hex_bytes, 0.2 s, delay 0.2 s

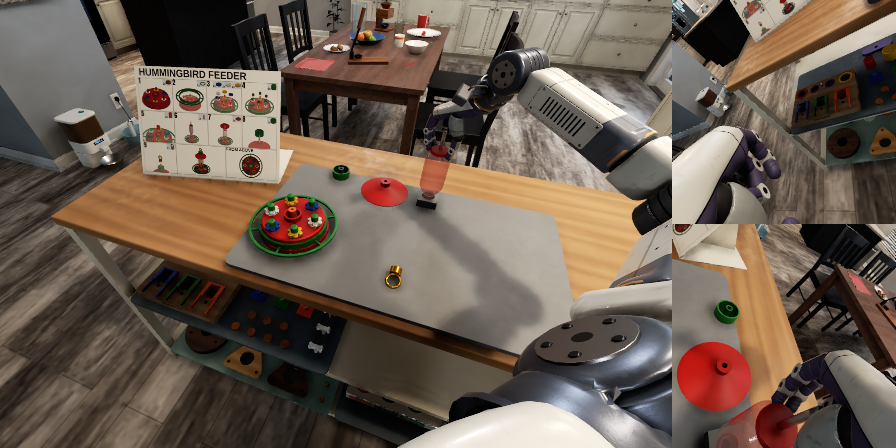R 241 372 644, 0 100 0, -50 -1 86, 38, tips 15 19 125, 24 71 126, 6 72 125, -10 40 64, -21 40 57. L -503 470 69, -1 100 9, 14 9 -99, 23, tips 17 -20 106, 16 -73 108, 6 -44 74, -10 -40 66, -21 -39 59. Base. Head -33 44. Camera 546, 0 69 72, 100 0 0

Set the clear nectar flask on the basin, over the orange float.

81A80972D7FF7FF7D5C4F7FF80E7FA8017F37FE8067EF7FD8008007EE80980D7ED800800800800800800C1E800800800800800800800800800800800800800800800800800800800800
